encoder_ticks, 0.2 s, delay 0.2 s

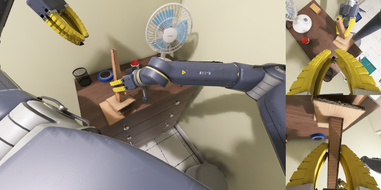R joints 86 -1 -90 117 -137 53 -138, 338 314 161, -4 80 -59, -96 14 25, 29. L joints 11 85 31 117 -101 130 -74, 350 456 333, 19 -47 -86, -93 -38 0, 7. Camera 86 37 528, 54 30 -78, 48 -87 0
3025,2032,1025,3379,491,2648,477,29,2176,3020,2405,3383,893,3525,1208,7

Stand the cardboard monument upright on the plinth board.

3020,2005,993,3389,424,2594,415,25,2176,3020,2405,3383,894,3525,1208,7
